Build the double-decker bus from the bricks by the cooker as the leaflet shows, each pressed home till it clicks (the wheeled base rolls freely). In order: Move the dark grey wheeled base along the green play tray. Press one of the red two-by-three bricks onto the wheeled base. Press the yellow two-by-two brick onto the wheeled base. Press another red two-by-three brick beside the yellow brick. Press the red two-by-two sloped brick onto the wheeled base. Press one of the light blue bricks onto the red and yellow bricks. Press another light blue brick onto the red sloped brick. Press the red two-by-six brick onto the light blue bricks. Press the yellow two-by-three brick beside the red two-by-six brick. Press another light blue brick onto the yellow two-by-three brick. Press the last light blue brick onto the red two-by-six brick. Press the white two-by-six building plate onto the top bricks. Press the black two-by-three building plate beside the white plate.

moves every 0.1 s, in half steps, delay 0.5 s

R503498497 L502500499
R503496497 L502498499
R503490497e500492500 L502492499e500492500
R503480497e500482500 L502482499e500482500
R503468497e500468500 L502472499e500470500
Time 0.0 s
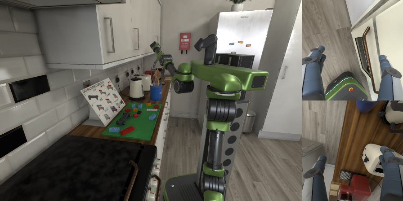C521 R524560682500600500402500482126t500425646i512574647m488574647e532535602 L517713307467594491417476551126t500575645i512426647m488426647e572664386

R504458499e500460500 L502462499e500460500
R504448499e500456503 L502452499e500452500
R503440500e500454503 L502442499e500446500
R502432499e498452504 L502434499e500444500
R502430499e498448501 L502432499e500442500
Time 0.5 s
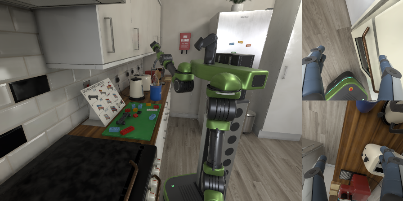C521 R524556682500600500402500482126t500425646i512574647m488574647e532532602 L517709307468594491417477551126t500575645i512426647m488426647e572661386

R502432499e500444500 L502434499e500442500
R503436497e500442500 L502440499e500442500
R504438499e500440500 L502440499e500442500
R504438499e500440500 L502442499e500442500
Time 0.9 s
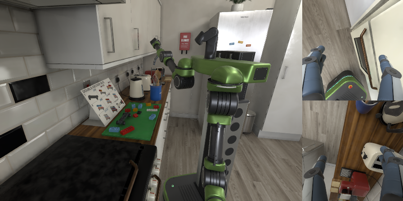C521 R524548682500600500402500481126t500425646i512574647m488574647e532525603 L517701307468594491417477551126t500575645i512426647m488426647e572653386

R503438500e500440500 L503442500e500442500
R503438500e500440500 L503442500e500442500
R502438499e500440500 L502442499e500442500
R502438499e500440500 L502442499e500442500
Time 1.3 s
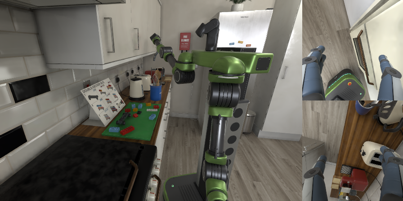C521 R524536682500600500402500481126t500425646i512574647m488574647e532515603 L517689307468594491417477551126t500575645i512426647m488426647e572643386

R503438497e500440500 L502442499e500442500
R504438499e500442500 L502442499e500442500
R504438499e500442500 L502440499e500442500
R503438500e500442500 L503440497e500442500
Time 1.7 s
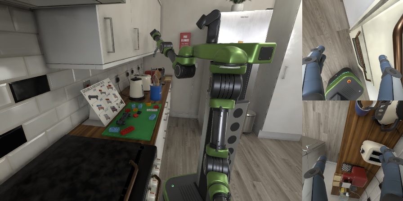C521 R524527682500600501402500481126t500425646i512574647m488574647e532505603 L517680307468594491417477551126t500575645i512426647m488426647e572633386

R503436500e500440500 L503438497e500442500
R503436500e500440500 L503440497e500442500
R503436497e502440499 L502440499e500442500
R503436497e500440500 L502440499e500442500
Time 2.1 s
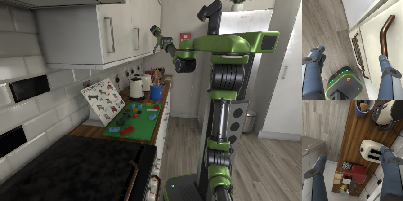C521 R524517682500600500402500481126t500425646i512574647m488574647e532495603 L517670307468594491417477551126t500575645i512426647m488426647e572623386

R503438497e500440500 L502442499e500442500
R503438500e500440500 L502442499e500442500
R503440500e500440500 L502442499e500442500
R503438500e500440500 L502440499e500442500
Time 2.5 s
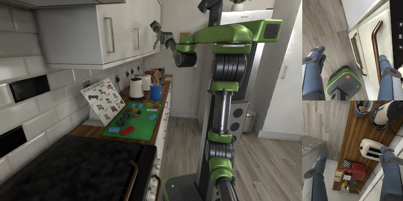C521 R524506682500600501402500481126t500425646i512574647m488574647e532485603 L517659307468594491417477551126t500575645i512426647m488426647e572613386

R504440499e500440500 L502442499e500442500
R504444499e502438499 L503448497e500442500
R504454499e502436496 L503458497e500446500
R503464497e502448496 L503468497e500458500
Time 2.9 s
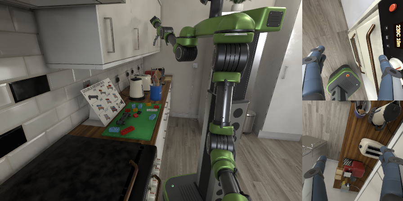C521 R524497682500600501402500481126t500425646i512574647m488574647e532475603 L517650307468594491417477551126t500575645i512426647m488426647e572603386

R503476497e500468497 L503480500e500474500
Re500486500 L502488499
R503492497
hold
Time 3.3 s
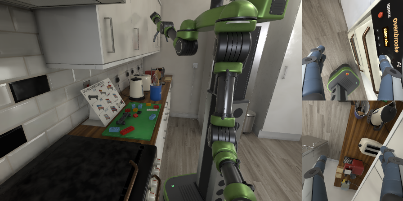C521 R524488682500600500402500482126t500425646i512574647m488574647e532465603 L517641307468594491417477551126t500575645i512426647m488426647e572593386

hold
B500499500
B497494498
B491484496
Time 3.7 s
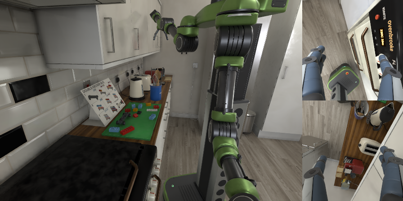C521 R524486682500600500402500482126t500425646i512574647m488574647e532461602 L517639307468594491417477551126t500575645i512426647m488426647e572589386

B484472493
L506492508 B479461491
B474453488
B470446487
B468442486
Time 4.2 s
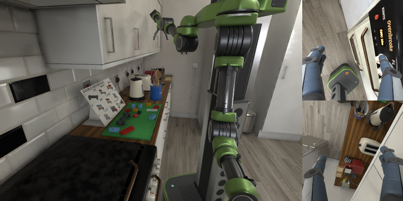C521 R525485683500600500402500482126t500425646i512574647m488574647e533461605 L517639308468594491418477552126t500575645i512426647m488426647e572589389

B467441485
B467442485
B469445486
B472450488
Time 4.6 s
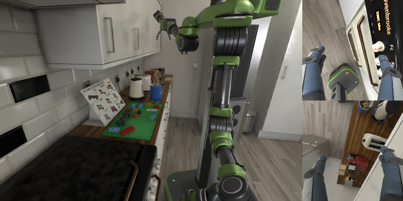C521 R538486703500600500401500485126t500425646i512574647m488574647e545461627 L519639328467594492419476554126t500575645i512426647m488426647e577590410

B476457489
B481466491
B487476494
B493487497
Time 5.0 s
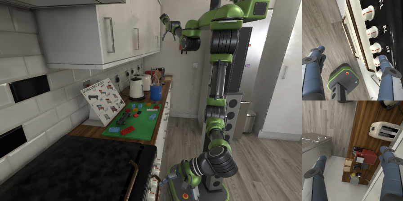C521 R556486732500600500401500489126t500425646i512574647m488574647e560460654 L522638358467594493421477557126t500575645i512426647m488426647e583589436

hold
hold
hold
hold
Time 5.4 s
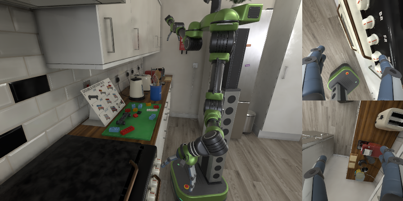C521 R571486752500600499400500492126t500425646i512574647m488574647e570460671 L525638379467594494423477560126t500575645i512426647m488426647e587589452

hold
hold
hold
hold
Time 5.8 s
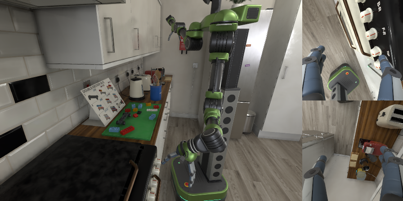C521 R571485752500600500400500492126t500425646i512574647m488574647e571460672 L525639379467594494423476560126t500575645i512426647m488426647e588589453

hold
hold
hold
hold
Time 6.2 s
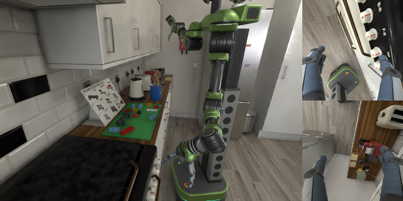C521 R572486753500600500400500492126t500425646i512574647m488574647e571461672 L525638381467594494423477560126t500575645i512426647m488426647e588589453

R500506506500498503500t500505500i500495500m500495500 L501498502t500495500i500505500m500505500
R492514512502494506500t500512500i500488500m500488500 L500496506t500488500i500512500m500512500
R478530524506488513500t500511500i500489500m500489500e495558522 L498492510498502501500t500488500i500512500m500512500
R463544534510484521500t500511499i500490499m500490499e495584528 L496488514497504503500t500489500i500511500m500511500
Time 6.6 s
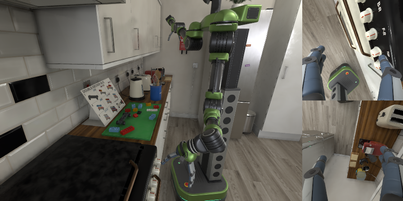C521 R571485752500600500400500492126t500425646i512574647m488574647e571460672 L525639380467594494423477560126t500575645i512426647m488426647e588589453

R447564540513478528500t500511499i500490499m500490499e494606536 L493482519495508504500t500489500i500511500m500511500
R435576544514476532500t500511500i500489500m500489500e498610528 L489478528495508504500t500489500i500511500m500511500
R429586540514474538500t500512500i500488500m500488500 L486476539495510504500t500489500i500511500m500511500
R425586532514476541500t500513500i500487500m500487500 L482474544494510505500t500489500i500511500m500511500
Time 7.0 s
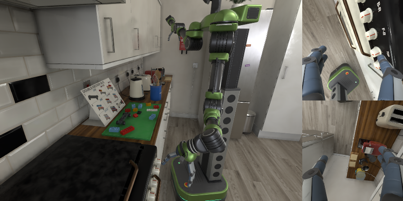C521 R570487754498600500400498490114t500434646i512565647m488565647e570464674 L525638381467594494423477560115t500567646i512435647m488435647e588590454

R425588519513476544500t500512500i500488500m500488500 L477474551491512505500t500489500i500511500m500511500
R423586508513478544500t500512500i500488500m500488500 L476474555491514505500t500489500i500511500m500511500
R423584492513478544500t500512500i500488500m500488500 L471474559490514503500t500489500i500512500m500512500
R421582478512480545500t500508499i500494499m500494499 L471476559490514503500t500496500i500503500m500503500
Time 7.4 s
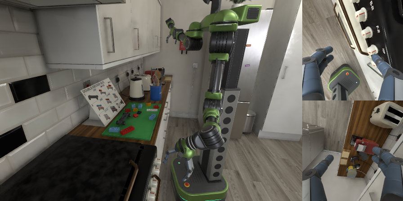C521 R561498761483598506404484478088t500447645i512552647m488552647e570482679 L523635385465593493426477563088t500553646i512448647m488448647e589591457

R422578461509482545500t500502500i500498500m500498500 L470478560490514503500t500491498i500507499m500507499
R423574447508482546500t500505499i500496500m500496500 L470480560488514505500t500496500i500504500m500504500
R428566430506484547500t500515496i500488498m500488498 L470480560488512505500t500496500i500505500m500505500
R429560416503484550500t500503500i500498500m500498500 L470480560487512503500t500489498i500509499m500509499
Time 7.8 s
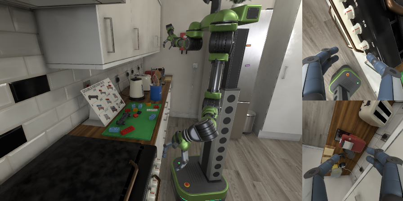C521 R547513765459591509414465463058t500462646i512537647m488537647e570503680 L519631393462592491431479569061t500540646i512461647m488461647e590592464

R431552404500486550500t500496502 L470480560488512502500t500499500i500502500m500502500
R434546391497488549500t500492502 L470480560487514503500
R439536381493490548500t500496501 L470482560488512505500
R442528373490490547500 L468482561488512505500
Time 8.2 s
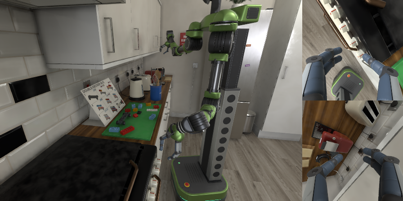C521 R533526759436576509430447452044t500470645i512531646m488531646e570527676 L514627404460591488437482576047t500532645i512468647m488468647e592593470

R450518370486490546500 L468480561488512505500
R457510366484490545500 L471480561487514503500
R464502362479490544500 L471480561488514505500
R472494361477490541500 L471480561488512505500
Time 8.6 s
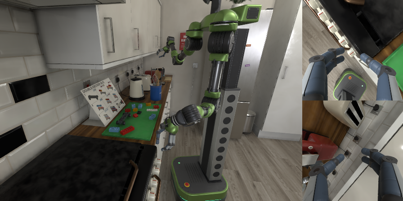C521 R520535743417556504451431447043t500469645i512530646m488530646e572550666 L508624414458589484443488581041t500530645i512472647m488472647e595593475

R476488360474488538500 L470480560488512505500
R482482361473486536500 L470480560488512505500
R489478360472482535500 L471480561488514505500
R494474360470482533500 L471480561490514503500
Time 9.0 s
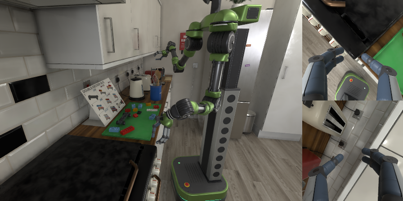C521 R511537721405532496473417451044t500469646i512530646m488530646e574566653 L502620424455587480449493586042t500531645i512471647m488471647e597593478

R497472361471480530500 L472480560490514503500
R498470362469478529500 L471482556490512503500
R498468362468476524500 L475484550491510505500
R497466364466474521500 L479484547491510505500
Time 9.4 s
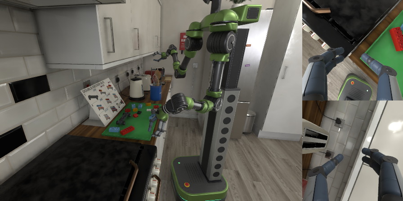C521 R507535698401510487495407463044t500469646i512530646m488530646e576577639 L497617435451584477455498590042t500531645i512471647m488471647e600593480

R495468365467474517500 L482486541491508505500
R492470370468474514500 L486488536493508504500
R489476386471474509500 L489490528495506504500
R489480404475478505500 L491492521497504503500
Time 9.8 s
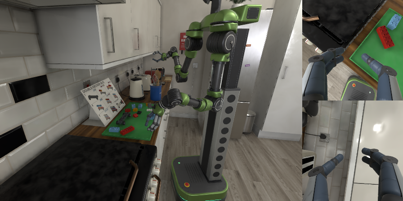C521 R506530671404488475517403482044t500469646i512530646m488530646e578584627 L491614446448582475463504593042t500531645i512471647m488471647e600593480

R491488431483482501500 L495494515497504503500
R494492453488488502500 L496496511
hold
R501496489
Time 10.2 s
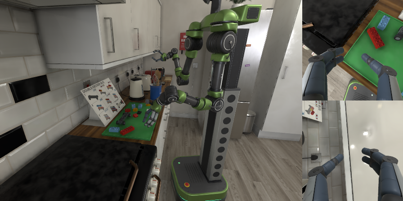C521 R505525652409475467526403501044t500469646i512530646m488530646e578588617 L488612452445580474467508594042t500531645i512471647m488471647e601593480

L502498499
hold
hold
hold
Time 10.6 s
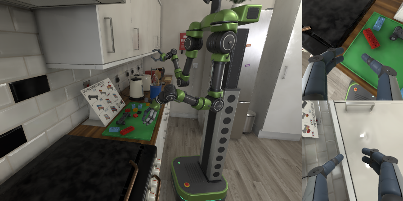C521 R503523640413470461526404514044t500469646i512530646m488530646e578589613 L487611454444578474468509594042t500531645i512471647m488471647e601593479

hold
R504498499 L504498499
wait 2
L503500497
R503498497
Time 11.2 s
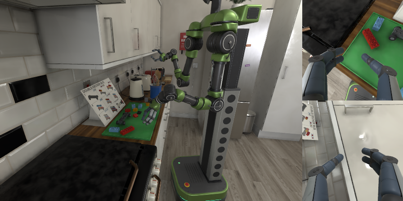C521 R503523639413470460527405514044t500469646i512530646m488530646e578589613 L486611455444578474468509594042t500531645i512471647m488471647e601593479

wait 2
R500496487496498498500
R495496473493494498500
R489494447489488496500
R481492422485484495500
R474492396479478491500
R469494377477474488500
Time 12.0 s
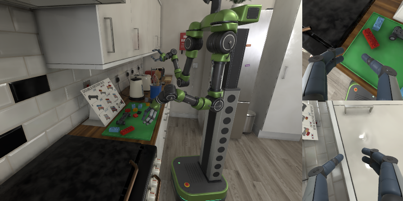C521 R503523639413470460527405514044t500469646i512530646m488530646e578589613 L487611454444578474468509594042t500531645i512471647m488471647e601593479

R465498367476472484500
R466504364477472483500
R467508363480474480500
R470512363482474476500
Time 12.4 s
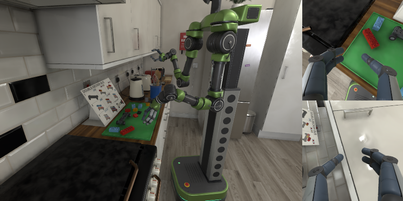C521 R500522630415469457523405523044t500469646i512530646m488530646e577590610 L487611455444578474468509594042t500531645i512471647m488471647e601593479

R472514361485474473500
R474518362487476472500
R478524363489476472500
R483528362491478471500
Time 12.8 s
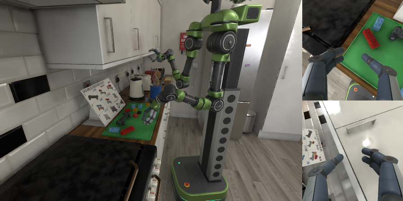C521 R494522605420470447508409540044t500469646i512530646m488530646e575591603 L487611454444578474468509594042t500531645i512471647m488471647e601593479

R487532364494480468500
R487536364497482466500
R490544367499484464500
R486552370501486465500
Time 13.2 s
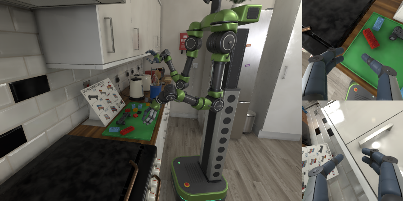C521 R489525585424477440490412547044t500469646i512530646m488530646e573591598 L487611454444578474468509594042t500531645i512471647m488471647e601593479

R484564377505490462500
R480574383509492461500
R472586396510496460500
R465596406513498460500
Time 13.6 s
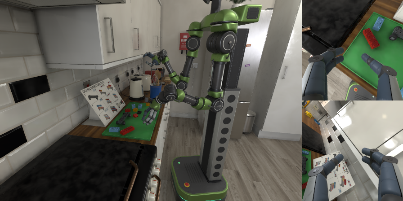C521 R487531562428488432469418548044t500469646i512530646m488530646e571592593 L487611454444578474468509594042t500531645i512471647m488471647e601593479

R457604418515500459500
R453610430516502460500
R447616440517502462500
R443620446516500463500
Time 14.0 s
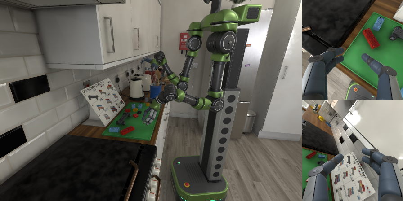C521 R484542541431505428450425543044t500469646i512530646m488530646e569591588 L487611454444578474468509594042t500531645i512471647m488471647e601593479

R440620451516498463500
R439620452513496463500
R438620455512496461500
R437620454510494460500
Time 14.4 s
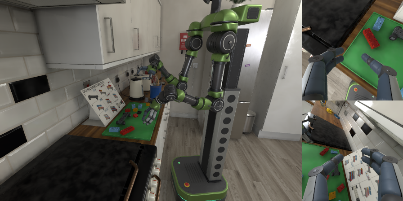C521 R476560528434527429433436538044t500469646i512530646m488530646e565590584 L487611454444578474468509594042t500531645i512471647m488471647e601593479

R436618455509494458500
R433618455508494457500
R434616454508496457500
R437612454509500458500
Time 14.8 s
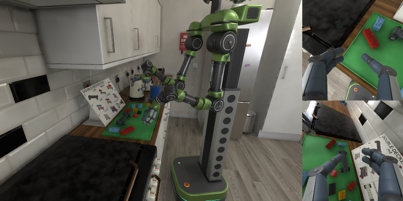C521 R466581519443546432420449532044t500469646i512530646m488530646e556587580 L487611454444578474468509594042t500531645i512471647m488471647e601593480

R449598459513502463500
R462582467515504471500
R478558477514504480500
R488536486511502488500
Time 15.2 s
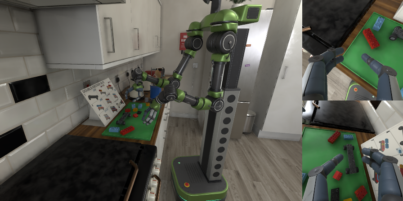C521 R455602511459561432409468527044t500469646i512530646m488530646e541579575 L487611454444578474468509594042t500531645i512471647m488471647e601593480

R498516494508502494500
hold
hold
hold
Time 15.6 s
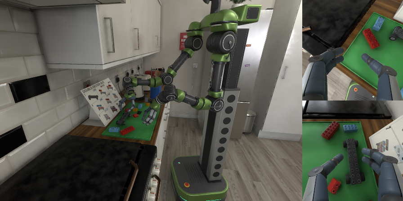C521 R446618504472573437404486526044t500469646i512530646m488530646e526567569 L487611454444578474468509594042t500531645i512471647m488471647e601593480

L501498502
hold
hold
hold
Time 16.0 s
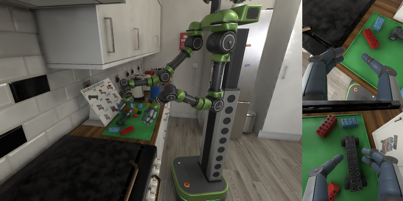C521 R445622503475576441404488526044t500469646i512530646m488530646e524564567 L487611454444578474468509594042t500531645i512471647m488471647e601593480

hold
R503498503
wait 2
R504504505
R504512505
R504524507
R504532507
R502530506
R501522504500500503500
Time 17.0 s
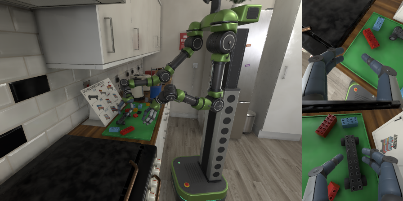C521 R445622503475576441404488526044t500469646i512530646m488530646e524564567 L487611454444578474468509594042t500531645i512471647m488471647e601593480

R503510503
R503504503
R504500502500500500500
Rt500504500i500496500m500496500
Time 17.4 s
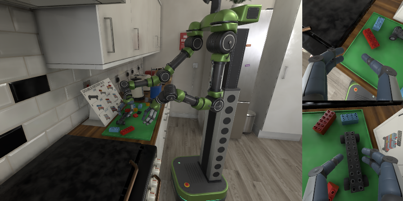C521 R445627504475576441404488526044t500469646i512530646m488530646e523564567 L487611454444578474468509594042t500531645i512471647m488471647e601593480

Rt500512500i500489500m500489500
R501500502t500512500i500489500m500489500
Rt500503499i500498500m500498500
Rt500511495i500493497m500492497
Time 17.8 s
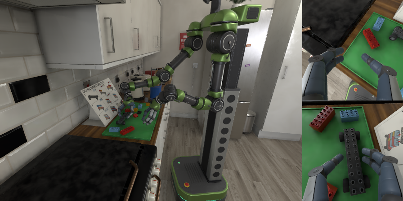C521 R445628504474576441404488526043t500469646i512530646m488530646e523564568 L487611454444578474468509594042t500531645i512471647m488471647e601593480

Rt500522490i500485495m500483494
Rt500528486i500480492m500477491
Rt500526488i500482493m500477491
Ri500481493m500475491
hold
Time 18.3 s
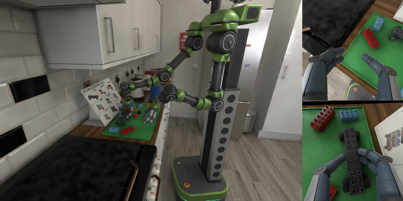C521 R445629504474576441404488526027t500478645i512521646m488523646e523564567 L487611454444578474468509594042t500531645i512471647m488471647e601593480

hold
hold
hold
hold
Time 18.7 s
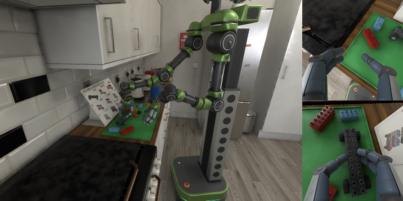C521 R445628504474576441404488526023t500481643i512519645m488522646e523564567 L487611454444578474468509594042t500531645i512471647m488471647e601593480

R503488500
R506478500500504500500
R512464495500512500500
R518456493501522502500
R527456488501534502500
R531464487500542503500
R535474486500546503500
R534484484500548503500
